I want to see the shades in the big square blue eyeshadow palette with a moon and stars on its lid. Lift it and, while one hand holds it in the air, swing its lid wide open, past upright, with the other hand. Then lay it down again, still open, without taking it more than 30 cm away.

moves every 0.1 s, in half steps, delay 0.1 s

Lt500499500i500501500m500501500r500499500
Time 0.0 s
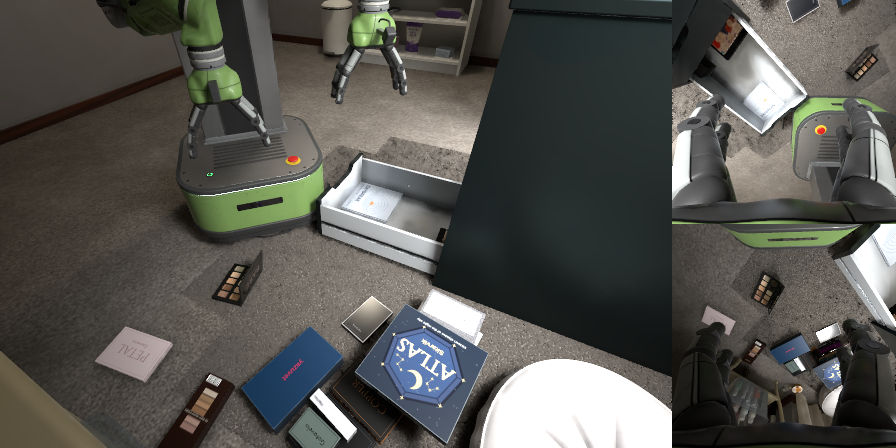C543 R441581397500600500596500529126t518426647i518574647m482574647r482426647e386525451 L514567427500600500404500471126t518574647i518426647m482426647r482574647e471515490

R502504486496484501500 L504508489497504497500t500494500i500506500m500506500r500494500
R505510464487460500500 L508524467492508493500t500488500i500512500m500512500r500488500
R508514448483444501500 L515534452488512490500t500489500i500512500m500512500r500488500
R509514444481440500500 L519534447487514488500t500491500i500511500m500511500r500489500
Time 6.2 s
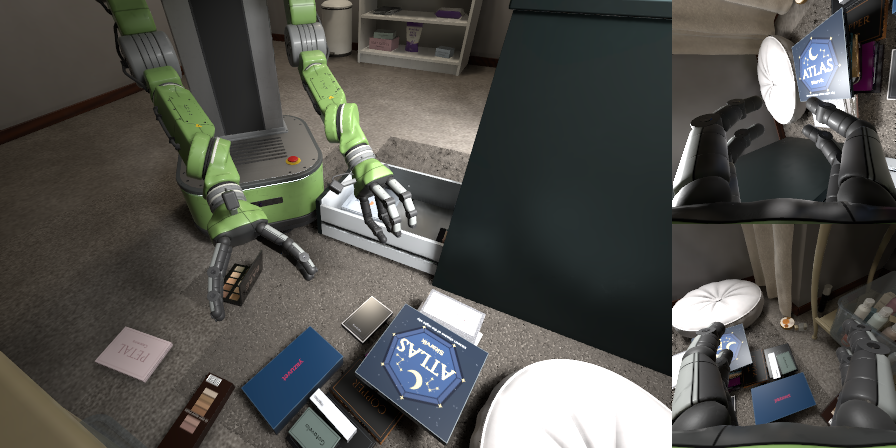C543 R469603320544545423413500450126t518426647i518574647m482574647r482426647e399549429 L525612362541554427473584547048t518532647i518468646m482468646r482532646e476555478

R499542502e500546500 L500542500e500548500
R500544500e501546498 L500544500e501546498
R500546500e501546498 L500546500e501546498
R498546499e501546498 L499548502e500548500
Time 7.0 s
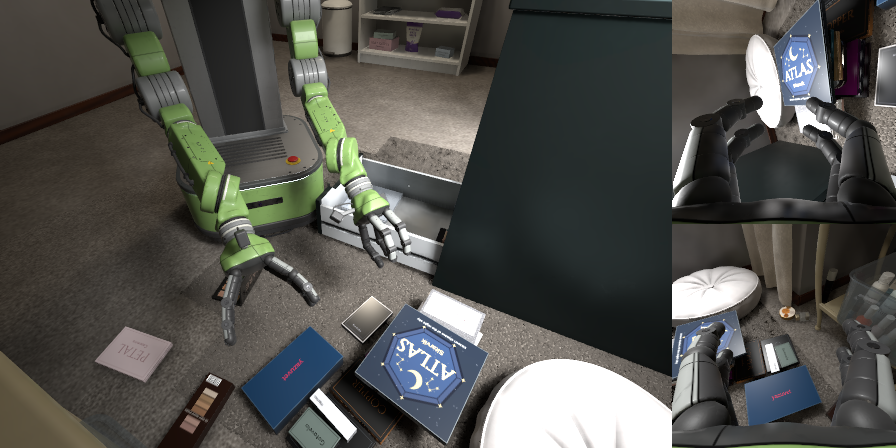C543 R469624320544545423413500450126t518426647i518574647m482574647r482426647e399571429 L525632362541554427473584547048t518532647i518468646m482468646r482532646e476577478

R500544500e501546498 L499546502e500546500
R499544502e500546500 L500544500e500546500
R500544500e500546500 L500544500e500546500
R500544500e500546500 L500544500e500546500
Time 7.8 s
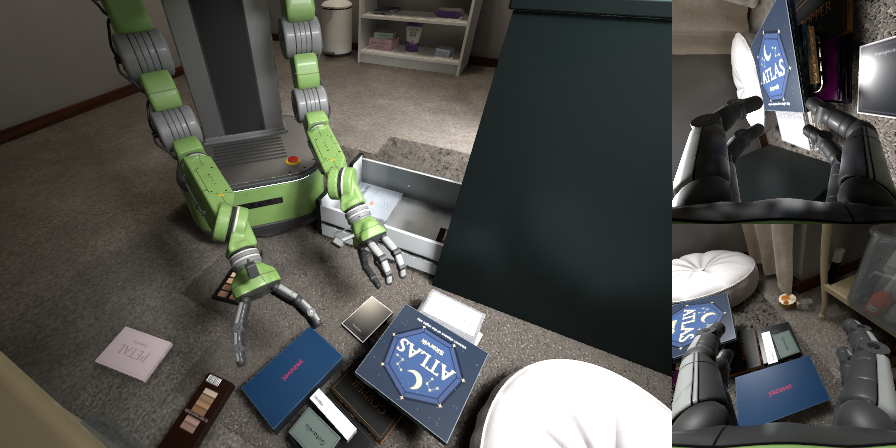C543 R469643320544545423413500450126t518426647i518574647m482574647r482426647e399590429 L525651362541554427473584547048t518532647i518468646m482468646r482532646e476596478

R500528500e497542501 L499530502e499542502
R499520502e497530501 L500522500e500528500
R499512502e500514500 L500512500e500514500
Re501504498
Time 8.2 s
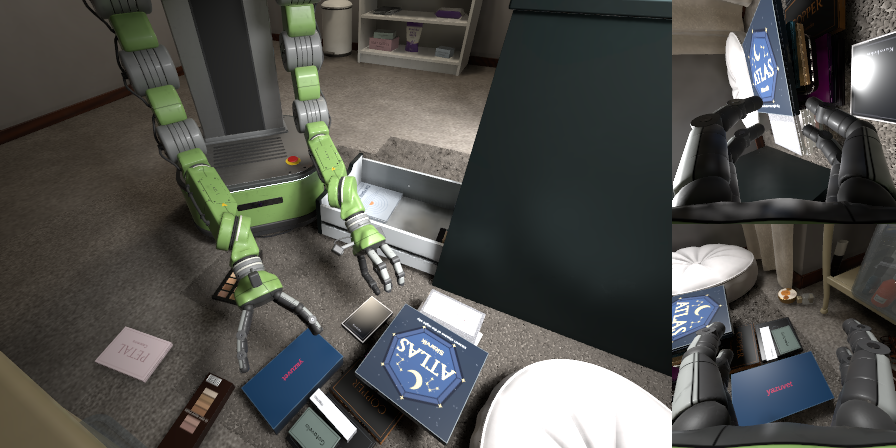C543 R469647320544545423413500450126t518426647i518574647m482574647r482426647e399597429 L525656362541554427473584547048t518532647i518468646m482468646r482532646e476602478

hold
hold
L500520500
L502542501
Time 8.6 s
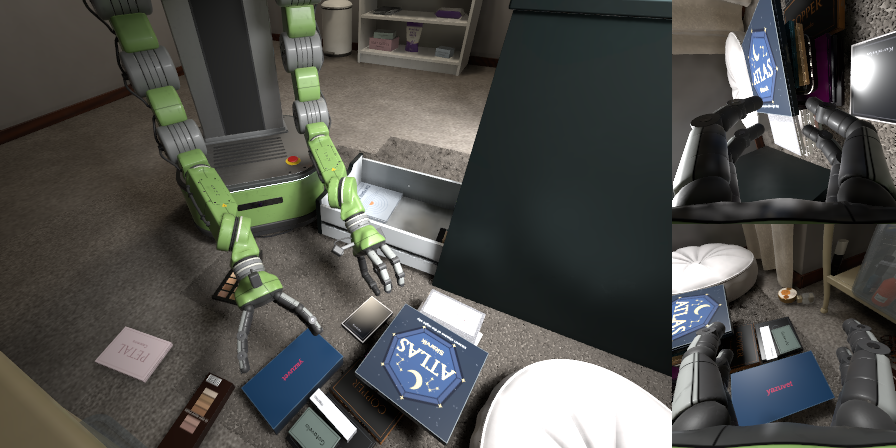C543 R469648320544545423413500450126t518426647i518574647m482574647r482426647e399597429 L525658362541554427473584547048t518532647i518468646m482468646r482532646e476603478

L507554498499498497500
L512550489497498497500
L516538476495498496500
L521522465493500496500
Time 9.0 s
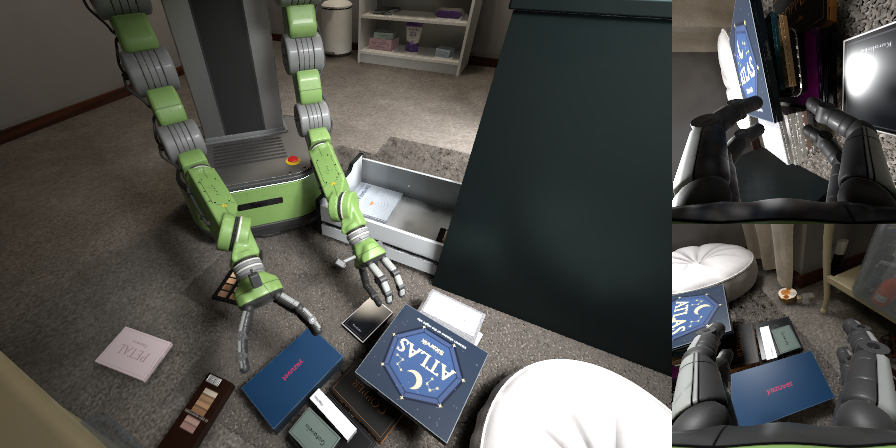C543 R469648320544545423413500450126t518426647i518574647m482574647r482426647e399597429 L528668359543552426474585545048t518532647i518468646m482468646r482532646e478603472

L523508461
L519504466496500499500
L514500475
L509500484498500499500
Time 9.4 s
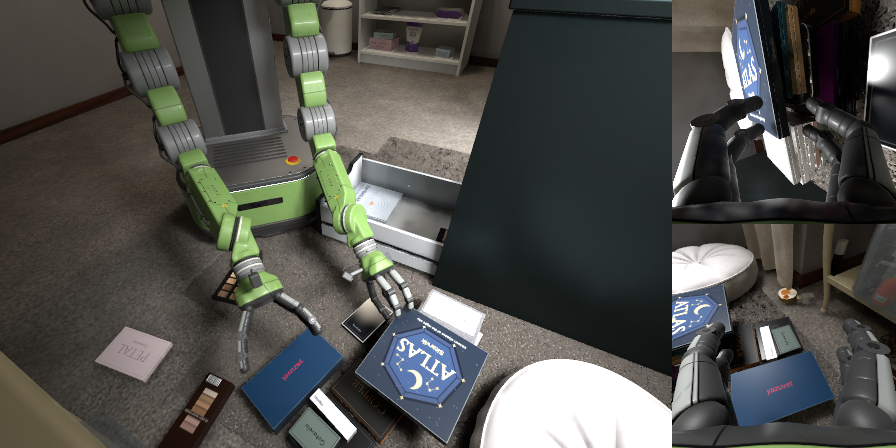C543 R469648320544545423413500450126t518426647i518574647m482574647r482426647e399597429 L532669352544549425475587542048t518532647i518468646m482468646r482532646e482601463

L505498491
hold
hold
L500498500
Lm500508501r500492501
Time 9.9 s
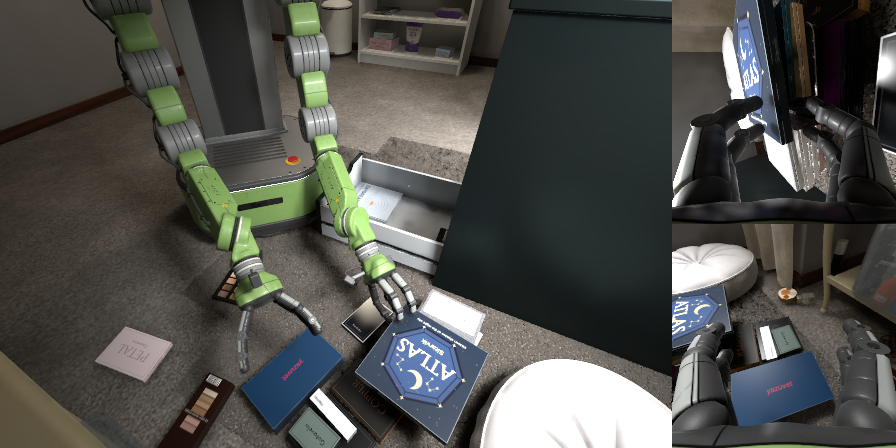C543 R469648320544545423413500450126t518426647i518574647m482574647r482426647e399597429 L532669351544549424476587542048t518532647i518468646m482468646r482532646e482601462

hold
Lm500512497r500488497
Lm500512497r500488497
Lm500512496r500488496
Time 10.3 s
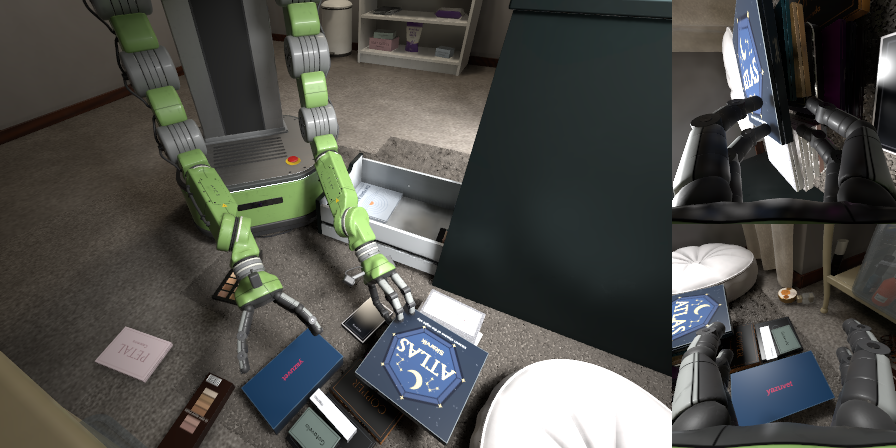C543 R469648320544545423413500450126t518426647i518574647m482574647r482426647e399597429 L532669351544549424476587542048t518532647i518468646m482480645r482519645e482601461

Lm500512496r500488496
Lm500512495r500488495
hold
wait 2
L494498513500496500500
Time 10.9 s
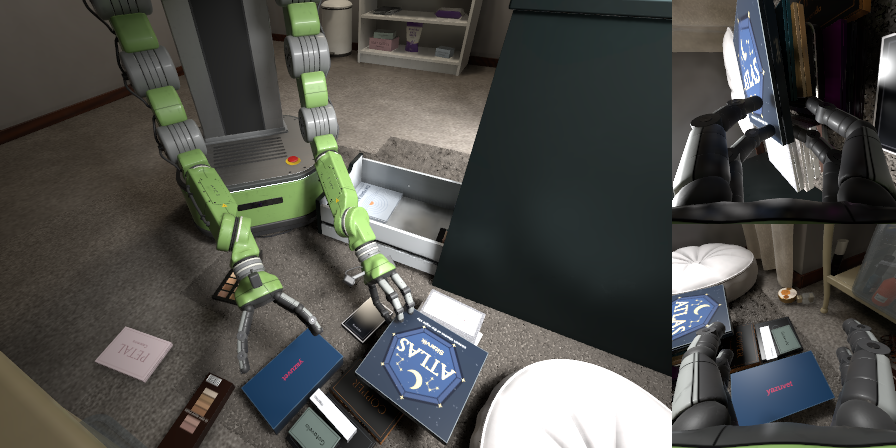C543 R469648320544545423413500450126t518426647i518574647m482574647r482426647e399597429 L532669351544548424476587542048t518532647i518468646m482482644r482515644e482601461

L488500524500490500500m500511496
L486500525500482500500
L488500519500476500500
L491500514500472500500
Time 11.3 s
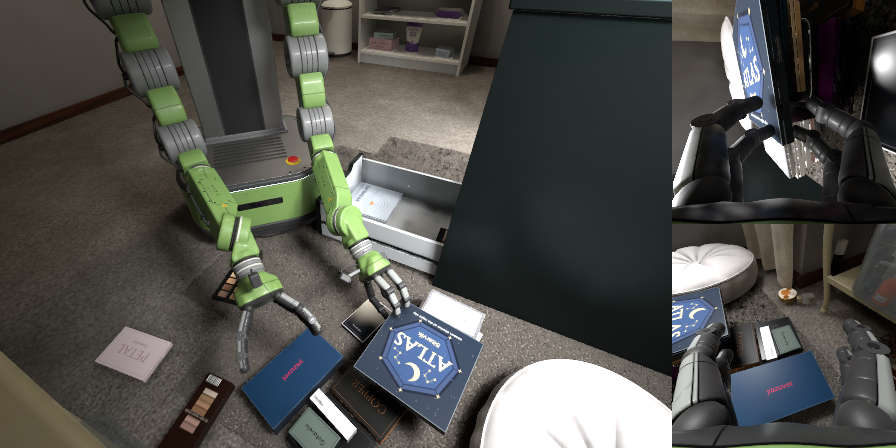C543 R469648320544545423413500450126t518426647i518574647m482574647r482426647e399597429 L530669355552548429471588539048t518532647i518468646m482482644r482515644e479602465

L495498509500470500500
L496498505500470500500
L495498503500470500500
L496500501502470501500
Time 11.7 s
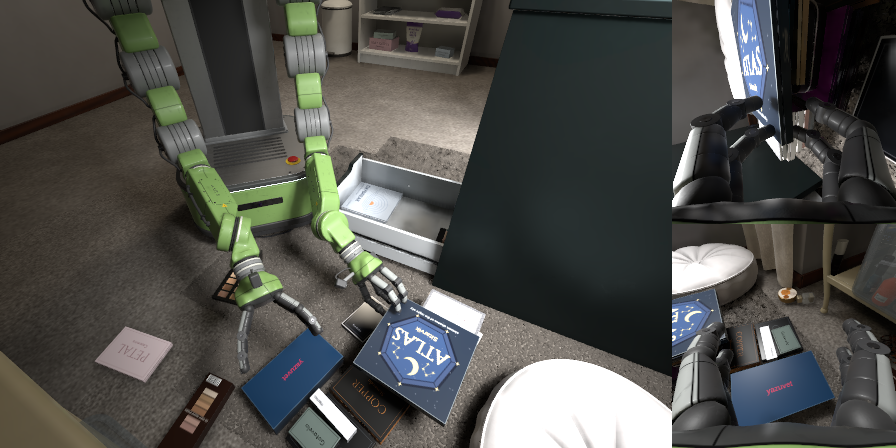C543 R469648320544545423413500450126t518426647i518574647m482574647r482426647e399597429 L530669357566548441464588532048t518532647i518468646m482483644r482515644e478601459

L496500501502472501500
L498498499500482500500
L500498500499492502500
hold
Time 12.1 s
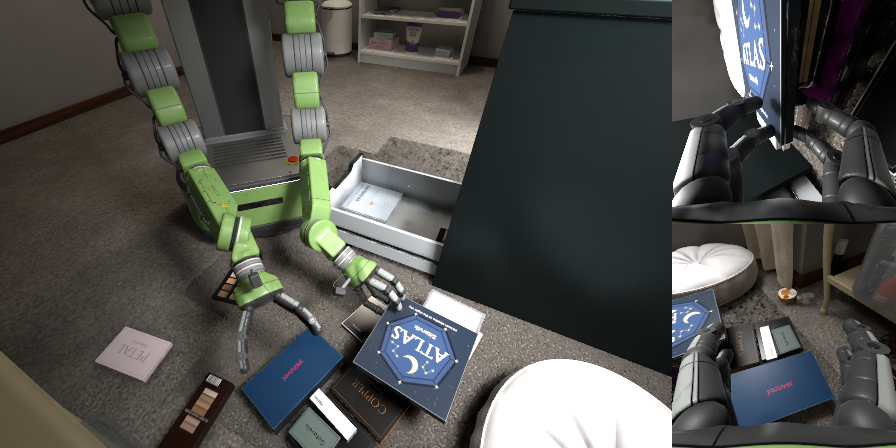C543 R469648320544545423413500450126t518426647i518574647m482574647r482426647e399597429 L530669357573548451461588527048t518532647i518468646m482483644r482515644e477598453

hold
Lt500490499i500508500
Lt500486500i500507501
Lt500481496i500512497
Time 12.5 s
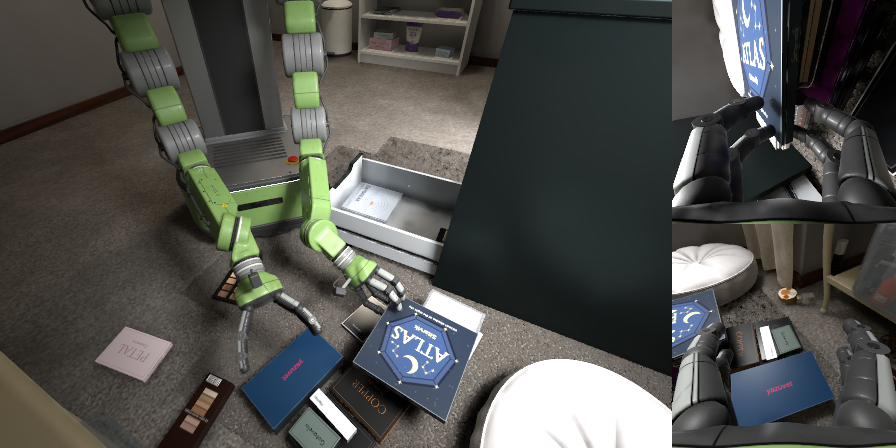C543 R469648320544545423413500450126t518426647i518574647m482574647r482426647e399597429 L530669357573548451460588527039t518526647i518472646m482483644r482515644e477598453

Lt500482495i500512497
Lt500482493i500512496
Lt500483494i500512496
Lt500483494
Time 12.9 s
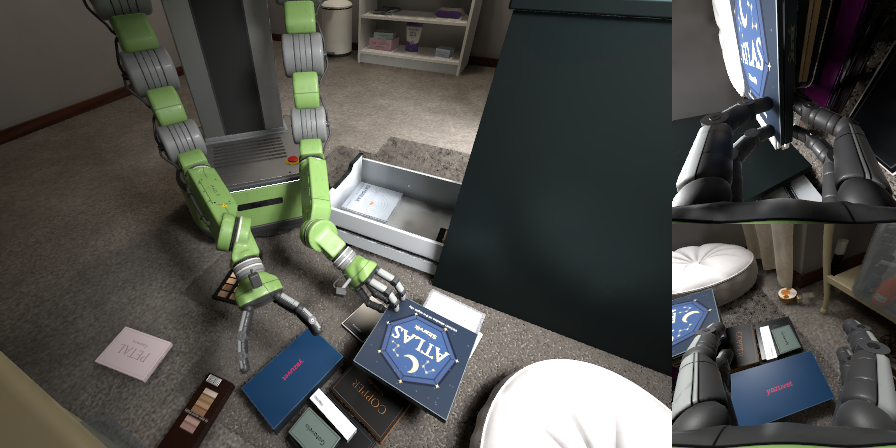C543 R469648320544545423413500450126t518426647i518574647m482574647r482426647e399597429 L530669357573548451460588527016t518512644i518480644m482482644r482515644e477598453

Lm500512496
L500498500
hold
hold
L497500516502514501500
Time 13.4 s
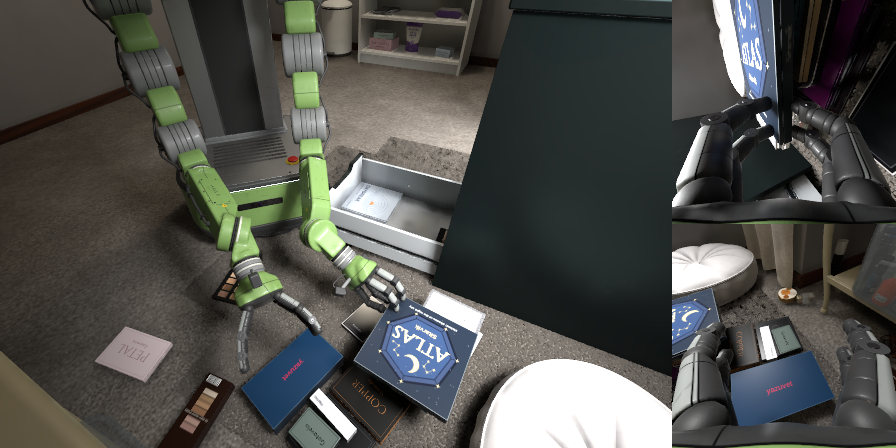C543 R469648320544545423413500450126t518426647i518574647m482574647r482426647e399597429 L530669357573548451460588527015t519511645i518480645m482482644r482514644e477598453

L494500532502530501500
R500498500 L492500539499534502500
L492498531497530501500
L495498524500522500500
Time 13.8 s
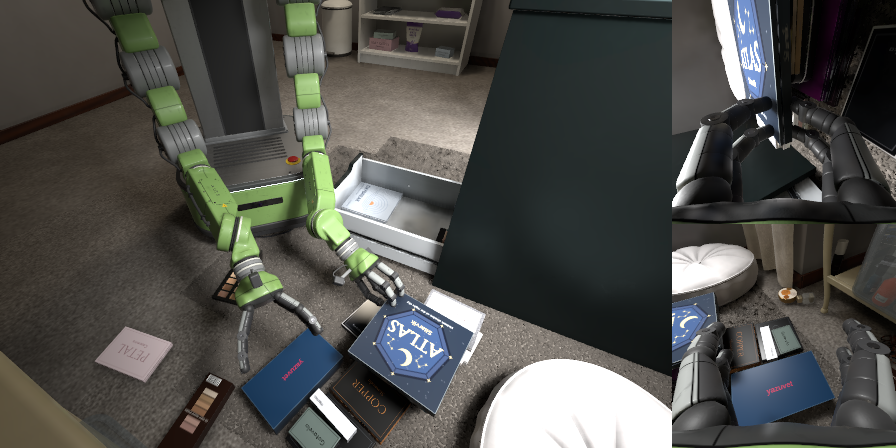C543 R469648320545545423413500450126t518426647i518574647m482574647r482426647e399597429 L528669362563548439466588534015t519511646i518480645m482481644r482514643e476604469

L497500516500516500500
L498498508
hold
hold
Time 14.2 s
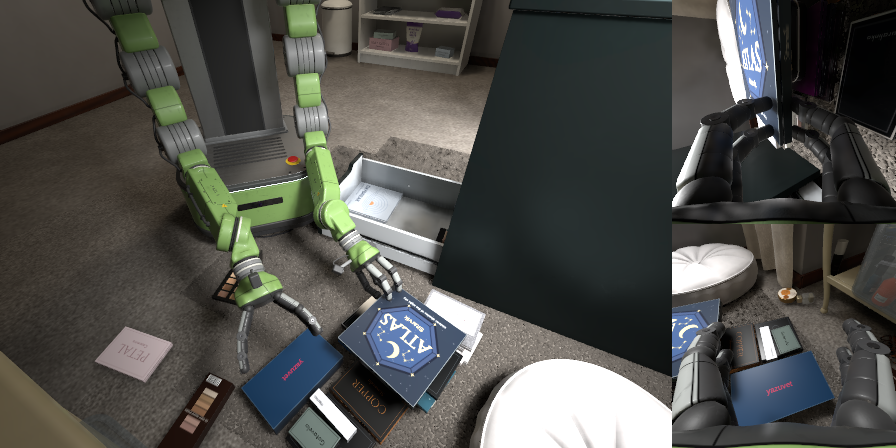C543 R469648320544545423413500450126t518426647i518574647m482574647r482426647e399597429 L528669365557547433470588536015t519511646i518480645m482481644r482514643e476604474

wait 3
L497502501
hold
L497502501
hold
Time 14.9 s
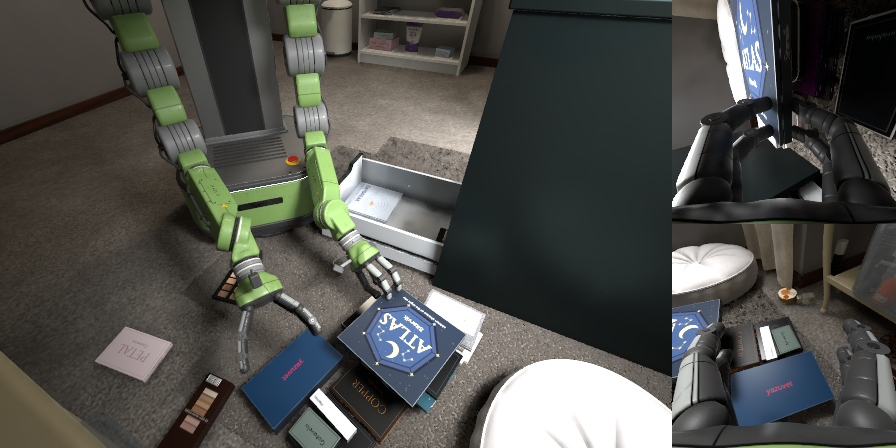C543 R469648320544545423413500450126t518426647i518574647m482574647r482426647e399597429 L528669365557547433470588536015t519511646i518480645m482481644r482514643e476604474

hold
Lt500512500i500491500m500497500r500506499
Lt500516503i500487503m500496500r500505499
Lt500517502i500487502m500494500r500505498
Lt500518502i500487502r500506500
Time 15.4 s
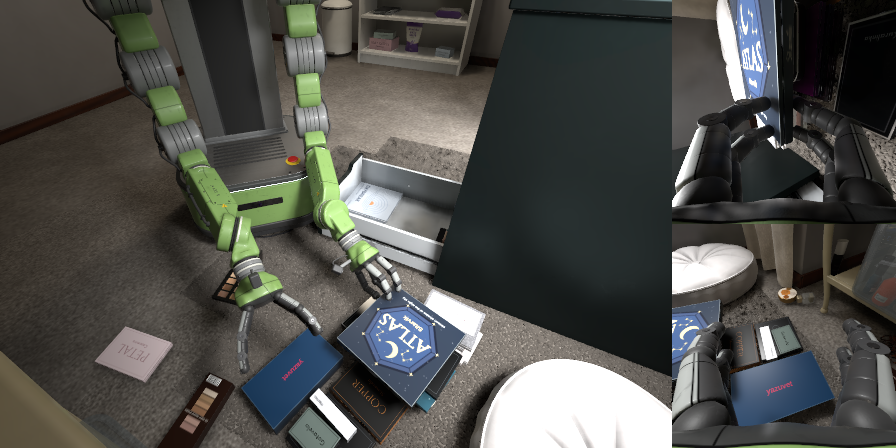C543 R469648320544545423413500450126t518426647i518574647m482574647r482426647e399597429 L527669365557548433469588537036t519523647i518471646m482479644r482518642e476604474

Lt500516500i500487501m500501501r500503502
Lt500516499i500487501m500504502r500498502
Lt500513498i500487500m500505502r500496502
Li500487499m500502502r500497502
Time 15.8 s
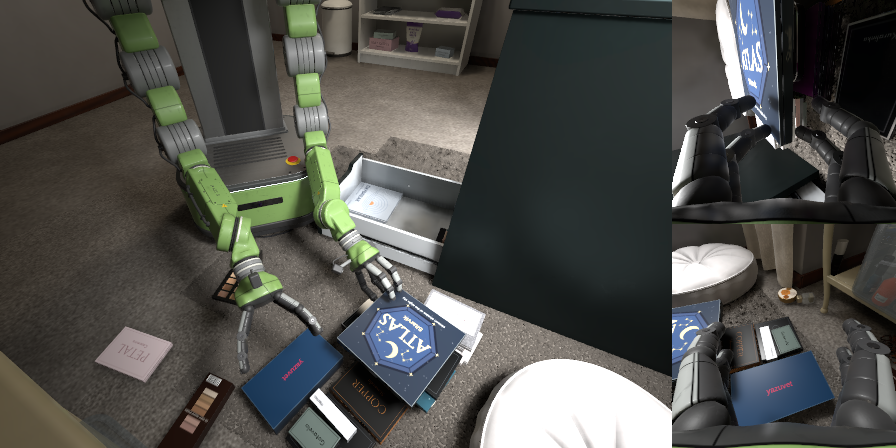C543 R469648320544545423413500450126t518426647i518574647m482574647r482426647e399597429 L527670365557548433469588537071t519543648i518456648m482479645r482520644e476604474

Li500487498m500502501r500500502
Li500487498m500502501
Li500487498m500503501r500501501
Li500490498m500503500
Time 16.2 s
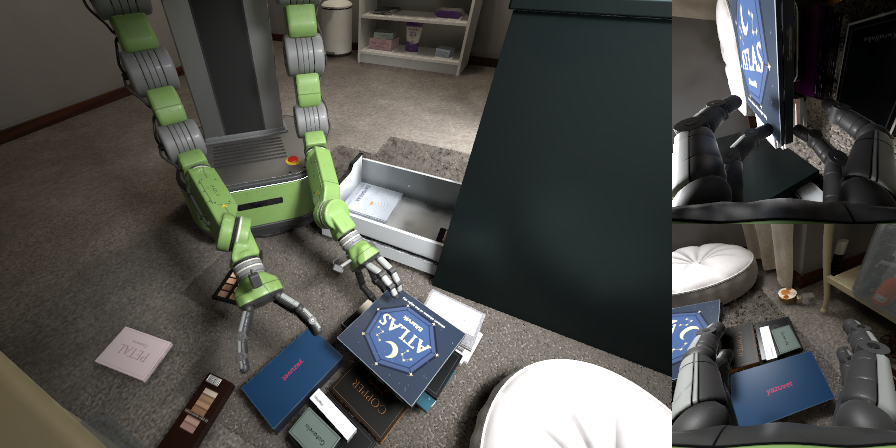C543 R469648320544545423413500450126t518426647i518574647m482574647r482426647e399597429 L527669365557548433469588537092t519549646i518441646m482480647r482519646e476604474

Li500492498m500503499
R500500500 L503500505502500501500i500494499
R504504499 L517496526505500506500m500501498
R509506497502498501500 L528492544509500511500i500496500m500499498
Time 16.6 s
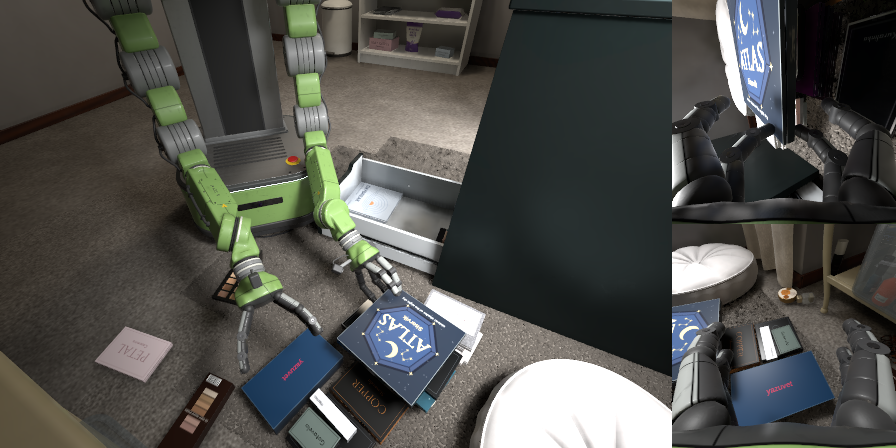C543 R469648320544545423413500450126t518426647i518574647m482574647r482426647e399597429 L528670366556549434469587538103t519549646i518431644m482482647r482520646e476605476

R513508498 L530486537514498517500i500496499m500498498
R514508496502500501500 L524482516518498522500i500496499m500498500
R513510498503500503500 L516482501521498525500i500496499m500499501
R512508495 L511482497523498528500m500500502
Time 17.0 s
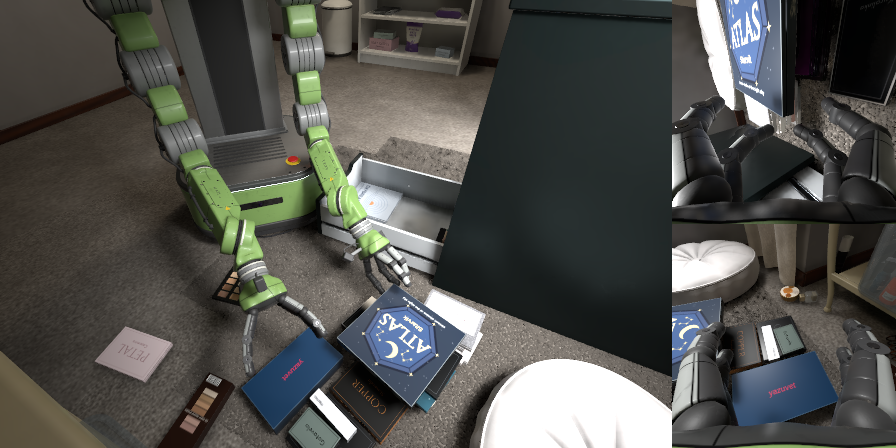C543 R472650319545547424414500450126t518426647i518574647m482574647r482426647e402595426 L533667372550563440457578546107t519549646i518426644m482480645r482520646e477604478

R511510497 L510482495525498529500i500497500
R511510497502500501500 L513480493525500529500i500497500
R513508498504500501500 L511480491523500528500i500497499
R514508496 L511482491523498528500i500496499
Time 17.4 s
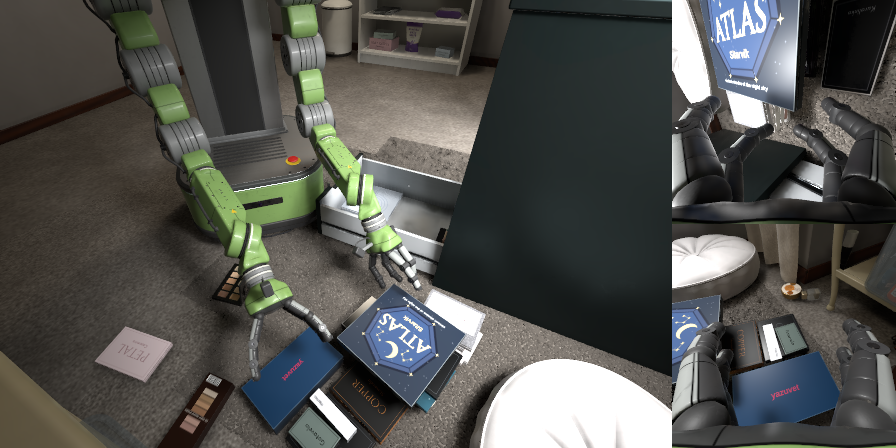C543 R474652318544548424414500449126t518426647i518574647m482574647r482426647e405593423 L535665372536580452444559557112t519549646i518422643m482480647r482520646e481602469

R513510498504500501500 L511480491523496528500i500496499
R514508496 L510478488525498529500i500496499
R511510497501498503500 L508474488525498527500i500496498
R509510497501498503500 L507472485522498524500i500495498
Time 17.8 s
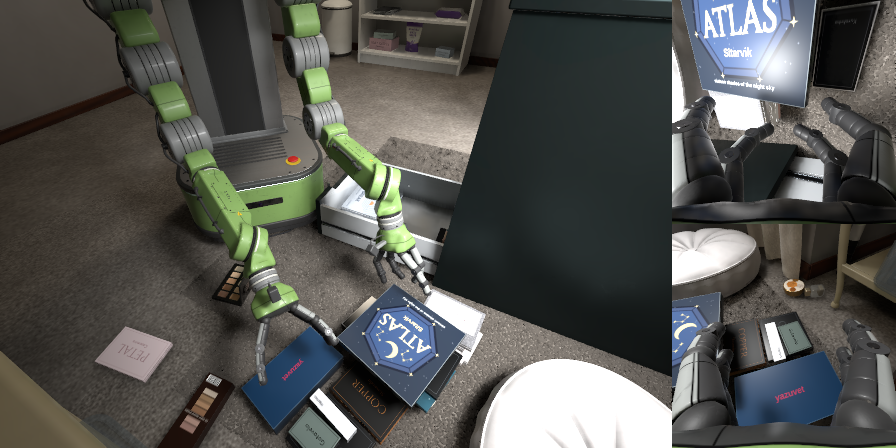C543 R477654318544550425414500449126t518426647i518574647m482574647r482426647e407591420 L537662370522591465434540564116t519549646i518417642m482480647r482520646e487598460

R507504498502500501500 L503480490514498515500
Li500497499
Li500498499
hold
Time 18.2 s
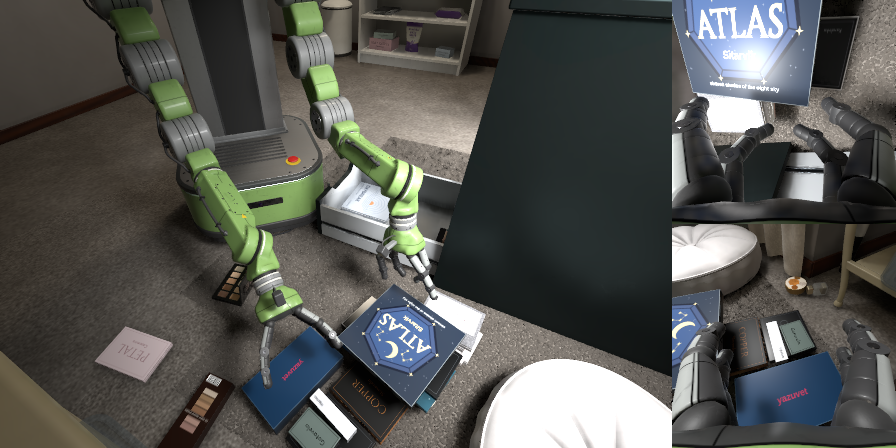C543 R478656317544551426414500449126t518426647i518574647m482574647r482426647e409589418 L537658369511596475430526567122t519549646i518411639m482480647r482520646e492593452

hold
hold
hold
L502496501
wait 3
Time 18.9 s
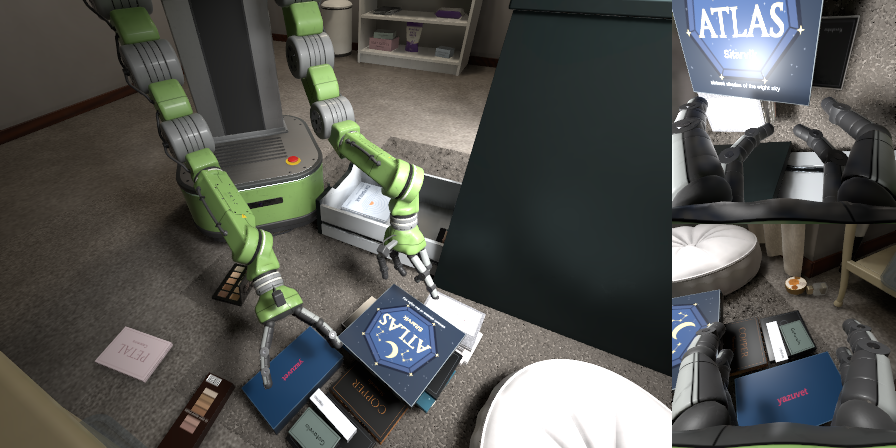C543 R478656317544551426414500449126t518426647i518574647m482574647r482426647e409589418 L537658369511596475430526567122t519549646i518411639m482480647r482520646e493593452

R497500501 L498500499
R497510501e501510498 L498510499e500516500
R500524500e501526498 L499526502e500532500
R500538500e501540498 L499538502e500542500
R500538500e500542500 L500538500e500540500
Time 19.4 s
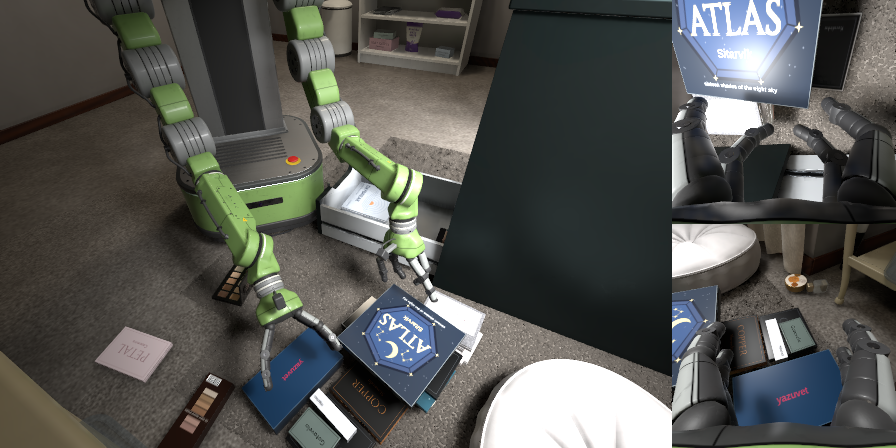C543 R478661317544551426414500449126t518426647i518574647m482574647r482426647e409593418 L537663369511596475430526567122t519549646i518411639m482480647r482520646e493598452

R500528500e500532500 L500528500e501532498
R500512500 L500512500
hold
hold
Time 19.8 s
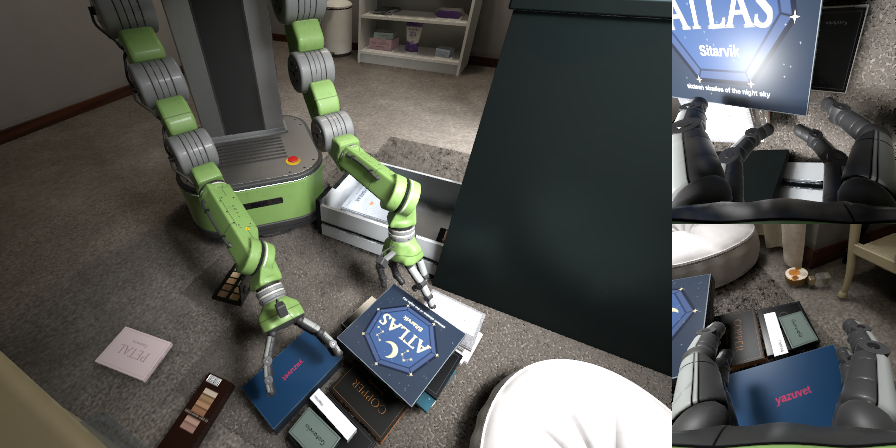C543 R478665317544551426414500449126t518426647i518574647m482574647r482426647e409597418 L537667368512596475430526566122t519549646i518411639m482480647r482520646e493602452

hold
hold
R508498502 L493498496
R515500505 L488498490
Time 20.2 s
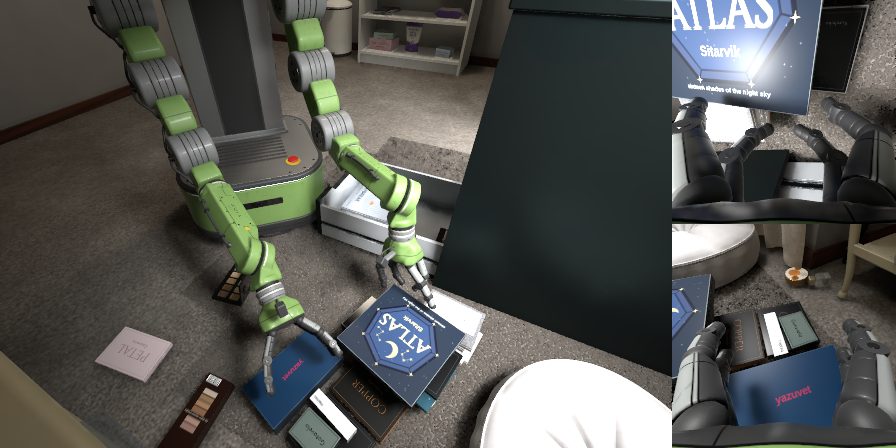C543 R478665317544551426414500449126t518426647i518574647m482574647r482426647e409597418 L537667369511596475430526567122t519549646i518411639m482480647r482520646e493602452

R519500506 L485498487500502500500
R520502508 L485498487
R518498510 L490498491
R515498513 L497498497
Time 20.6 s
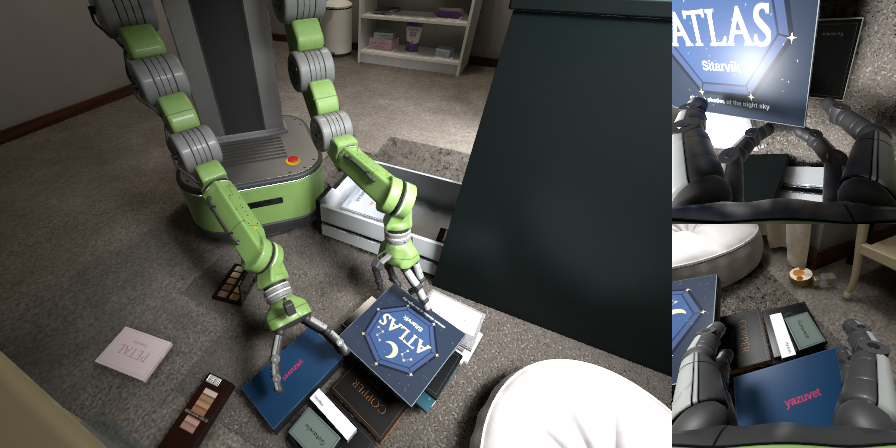C543 R483665318544551426414500449126t518426647i518574647m482574647r482427647e413595417 L534667366511596475431526567122t519549646i518411639m482480647r482520646e492601450

R510498514
R512496514
R510494514r500493497 Lr500500501
R509494511r500490496
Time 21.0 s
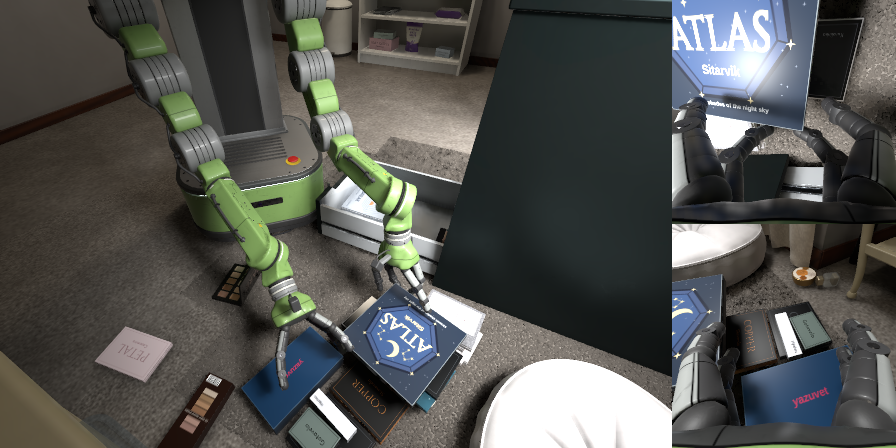C543 R485665320544551426414500449126t518426647i518574647m482574647r482436650e413595418 L535667366511596475431526567122t519549646i518411639m482480647r482519646e492601450

R508496509r500486495 Lm500501499
Rr500483494 Lr500501501
R505496506r500481492 Lm500502499r500502501
Rr500479491
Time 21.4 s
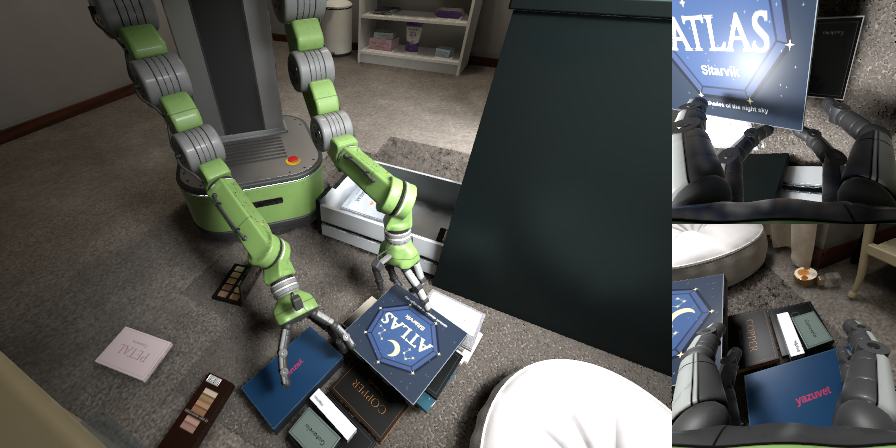C543 R485665321544551426414500449126t518426647i518574647m482574647r482436650e413596418 L535667366511596475431526567122t519549646i518411639m482480646r482519647e492601450

Rr500478490
Rr500477489 L495496496497500501500
Rr500476488 L495496496497502501500
Rr500475488 L494498494497504501500
R506496508r500474487 L494498494
